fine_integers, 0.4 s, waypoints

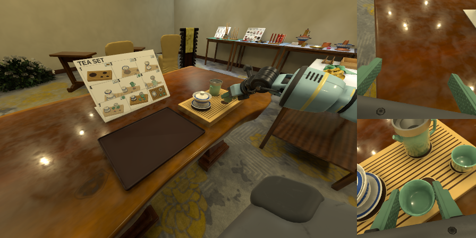R 588 -590 859, 73 -19 -66, -25 -97 0, 50. L 557 349 936, 79 -13 -60, -20 -98 -4, 105. Base. Head -33 38. Camera 233 -48 1165, 66 -43 -61, -55 -84 0
58764,-58968,85872,27523,-3500,12424,5013,55693,34884,93646,27451,-2991,13833,10468,0,0,0,-5807,6587

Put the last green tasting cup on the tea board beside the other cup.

60070,-60143,85491,27436,-3466,12519,3058,55682,34896,93648,27449,-2991,13834,10468,13,-7,-1,-5803,6588
